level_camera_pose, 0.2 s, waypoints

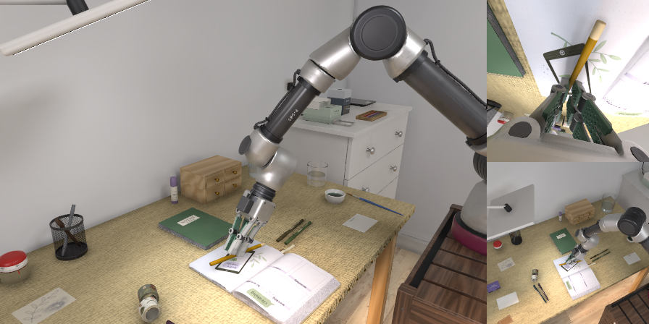R -15 515 810, -44 84 -32, 59 1 -81, 8. Camera 563, 0 33 94, 100 -1 0
R496629453456584468559501419008

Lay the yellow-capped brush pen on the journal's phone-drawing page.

R496632452455584469558501418032
